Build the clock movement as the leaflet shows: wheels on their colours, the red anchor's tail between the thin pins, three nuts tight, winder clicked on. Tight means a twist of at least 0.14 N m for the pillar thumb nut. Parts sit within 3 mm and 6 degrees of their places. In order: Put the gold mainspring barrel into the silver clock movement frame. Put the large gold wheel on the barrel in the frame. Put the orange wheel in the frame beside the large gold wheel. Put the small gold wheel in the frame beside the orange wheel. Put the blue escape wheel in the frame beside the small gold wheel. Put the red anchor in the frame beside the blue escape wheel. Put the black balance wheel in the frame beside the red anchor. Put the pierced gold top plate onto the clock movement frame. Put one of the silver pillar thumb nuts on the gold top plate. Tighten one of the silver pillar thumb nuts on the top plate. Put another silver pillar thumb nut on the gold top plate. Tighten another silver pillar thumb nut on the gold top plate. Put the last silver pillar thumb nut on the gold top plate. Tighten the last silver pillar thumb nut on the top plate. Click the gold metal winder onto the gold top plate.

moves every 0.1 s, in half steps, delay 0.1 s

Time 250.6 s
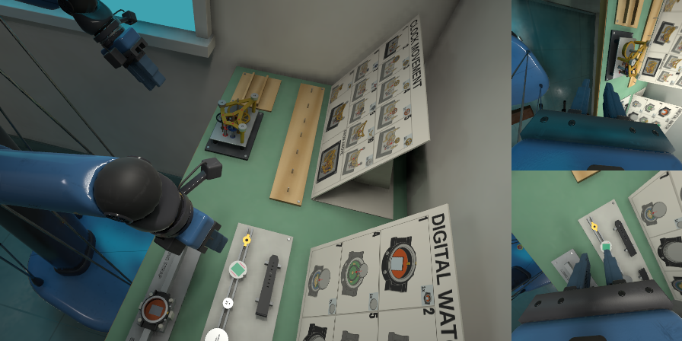C554 R486636304540590515574478437027e389594325 L447634413559579483573439469027e336575446

R464500398513524493500
R461500398516524492500
R461498398518524494500
R462498399517524495500
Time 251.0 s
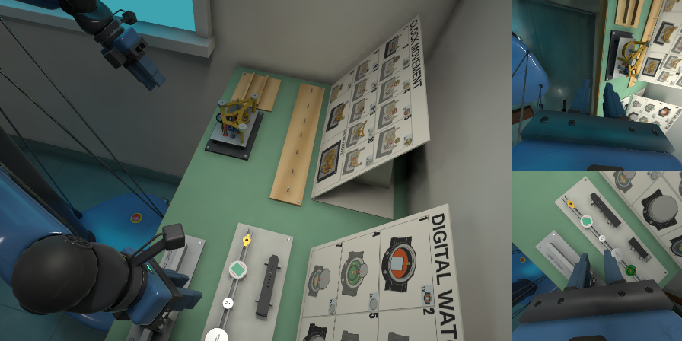C554 R478636285547586518562482424027e391594327 L447634413559579483573439469027e336575446

R461500398517524495500
R460500399518524494500
R460498399518522494500
R461502401518522494500
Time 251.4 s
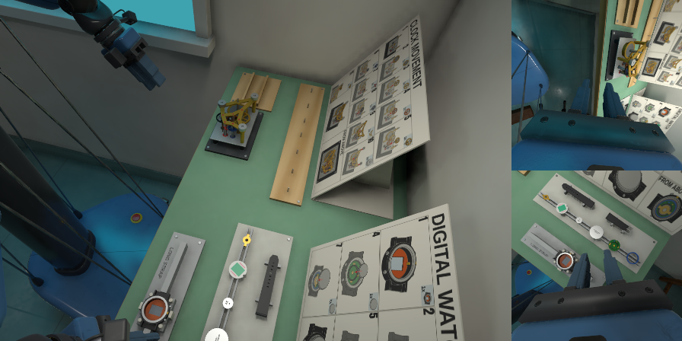C554 R468635260556580521545492411027e398594320 L447634413559579483573439469027e336575445

R465522406517520495500
R469544420514516498500
R481558450508510499500
R492558478503504500500
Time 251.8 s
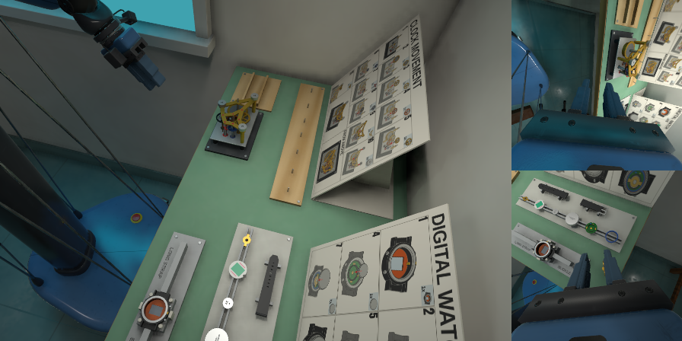C554 R463644246560576522535499406027e401593308 L447634413559579483573439469027e336575446

R498546496502502501500
R500528500
R500514500
R500506500
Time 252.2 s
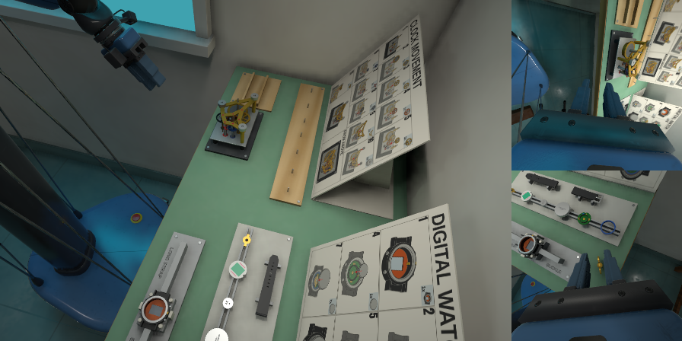C554 R463651245560576523535500406027e402593306 L447634413559579483573439469027e336575446

hold
hold
hold
hold
hold
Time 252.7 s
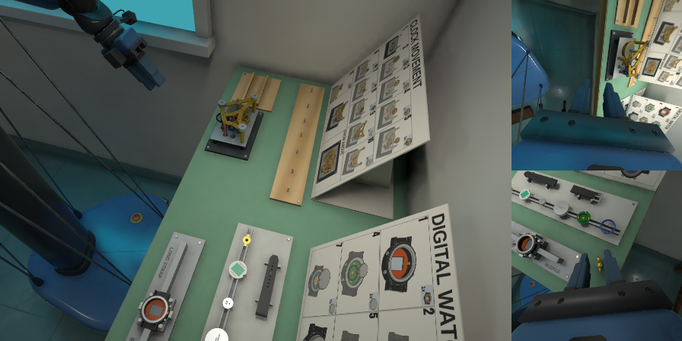C554 R463651245560577522535500406027e402593307 L447634413559579483573439469027e336575446

hold
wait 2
R500514500500500500489
R500526500
R500526500
